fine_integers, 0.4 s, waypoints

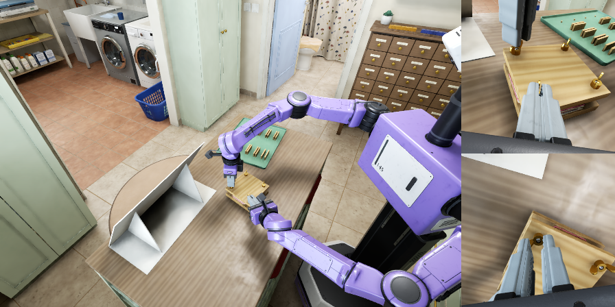R 636 -222 90, 0 0 -100, -29 -96 0, 14. L 575 -129 75, 18 -91 -37, -98 -20 0, 2. Base. Camera 771 449 868, -14 -73 -67, -98 20 -1
63642,-22210,9007,31054,-4596,-63,1435,57549,-12945,7452,16549,-13561,11185,202,0,0,0

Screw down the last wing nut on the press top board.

63555,-22275,8954,29438,11070,-22,1435,57563,-12904,7454,16563,-13559,11196,0,2,1,3
